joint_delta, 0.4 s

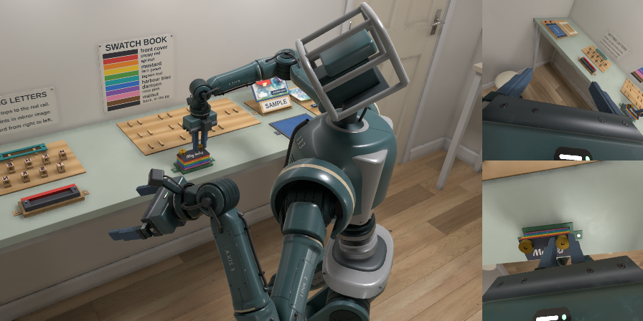R joints 102 40 -113 86 -79 76 71, 522 -237 61, -1 -1 -100, -48 -88 1, 23. L joints -15 62 66 136 77 -86 -149, 367 429 314, 88 0 -48, 9 -98 17, 110. Torso joints 372. Base. Camera -64 1063 934, 26 -80 -54, -93 -36 7

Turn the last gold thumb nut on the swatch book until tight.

R500500500500500500494522 B500500500
